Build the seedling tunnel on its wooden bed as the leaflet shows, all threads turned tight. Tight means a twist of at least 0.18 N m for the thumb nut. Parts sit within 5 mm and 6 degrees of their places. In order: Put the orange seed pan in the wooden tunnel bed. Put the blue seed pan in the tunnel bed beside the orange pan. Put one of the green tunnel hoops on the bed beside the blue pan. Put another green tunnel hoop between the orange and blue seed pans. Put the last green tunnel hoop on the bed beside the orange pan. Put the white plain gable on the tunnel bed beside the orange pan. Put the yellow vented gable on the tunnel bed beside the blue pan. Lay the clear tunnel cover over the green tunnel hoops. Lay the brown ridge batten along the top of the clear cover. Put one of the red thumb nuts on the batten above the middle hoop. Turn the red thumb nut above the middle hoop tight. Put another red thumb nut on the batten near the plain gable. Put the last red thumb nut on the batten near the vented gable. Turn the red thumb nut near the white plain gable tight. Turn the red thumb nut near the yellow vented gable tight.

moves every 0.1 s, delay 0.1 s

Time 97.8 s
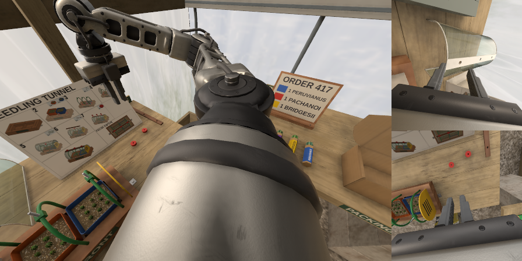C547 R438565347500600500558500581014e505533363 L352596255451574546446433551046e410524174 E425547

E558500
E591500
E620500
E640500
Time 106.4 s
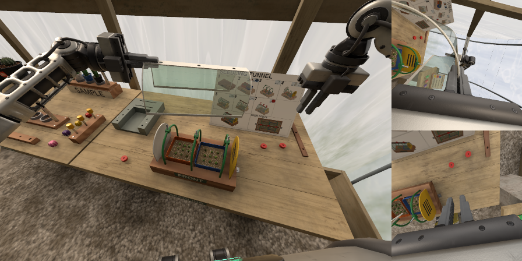C547 R583565333500600500597500475014e622534277 L474539351599510504510400500003e396551283 E494547

L497549475499516495500
L497549479499513495500
L498546484499510496500
L499535490500506498500
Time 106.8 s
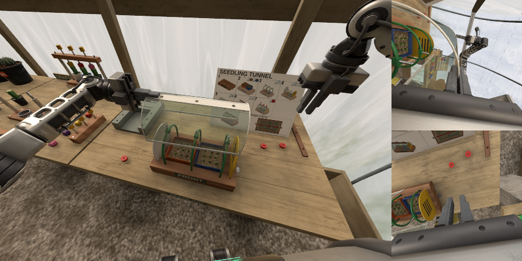C547 R583565333500600500597500475014e622534277 L473560341598502481502400499003e400562281 E494547

L500522495500503499500
L500510498
hold
hold
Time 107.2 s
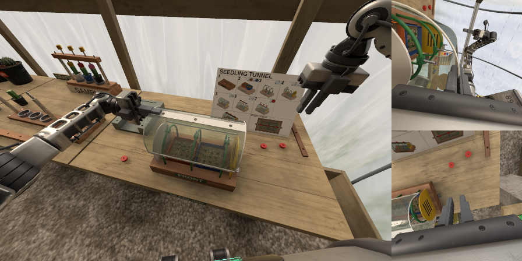C547 R583565333500600500597500475014e622534277 L472571338597501475501400499003e403566281 E494547

L500499500
L500500500
L501505500499501500500
L502510500499501502500
L502514500
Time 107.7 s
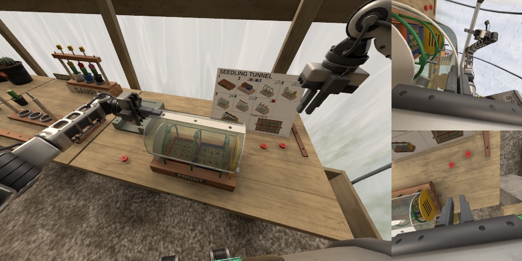C547 R583565333500600500597500475014e622534277 L472573338597502475502400500003e403566281 E494547

L501515500
L500515500
L500512500
L500511500
